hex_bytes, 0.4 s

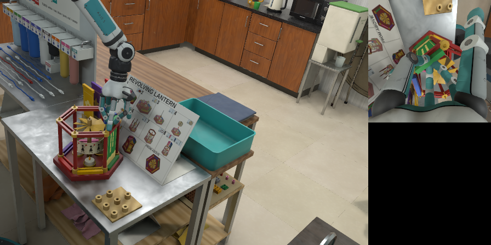R -165 693 1144, -6 97 -23, -96 1 27, 7, tips 0 -12 146, 100 -33 140, 7 9 146, -7 9 146, -89 -29 145. Base. Camera 1715, 7 50 86, 99 -14 0

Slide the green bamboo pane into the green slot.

7F1804869800800800F1280D80D7F280080080080D7FE800800800800800800800800800800
